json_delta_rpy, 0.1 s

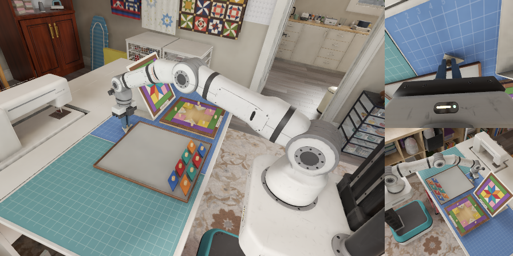R 765 -220 28, 0 0 -100, -21 -98 0, 11. Base. Camera 270 488 662, 18 -78 -59, -94 -31 12

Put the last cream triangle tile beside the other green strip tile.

{"arm": {"position": {"x": 0.6, "y": -0.3, "z": 8.0}, "grip": 0.00}}
